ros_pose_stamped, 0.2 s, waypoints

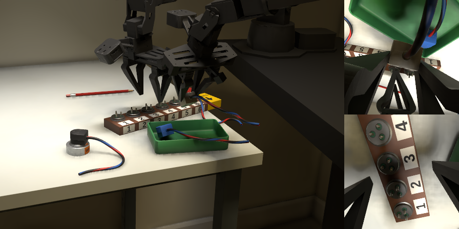R 479 -152 67, -11 -2 -99, -45 89 3, 66. L 425 -42 103, 15 -42 -90, 94 35 -1, 28. Camera 698 931 451, -23 -90 -36, -97 23 3
right_pose: {position: {x: 0.4793, y: -0.1522, z: 0.0671}, orientation: {x: 0.234, y: -0.971, z: -0.001, w: 0.055}}
right_gripper: {position: 0.0660}
left_pose: {position: {x: 0.4249, y: -0.0418, z: 0.1031}, orientation: {x: 0.552, y: 0.802, z: -0.134, w: 0.183}}
left_gripper: {position: 0.0275}

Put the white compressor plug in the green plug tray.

right_pose: {position: {x: 0.4833, y: -0.1506, z: 0.0619}, orientation: {x: 0.233, y: -0.971, z: -0.001, w: 0.058}}
right_gripper: {position: 0.0659}
left_pose: {position: {x: 0.4249, y: -0.0414, z: 0.1029}, orientation: {x: 0.553, y: 0.802, z: -0.133, w: 0.182}}
left_gripper: {position: 0.0229}
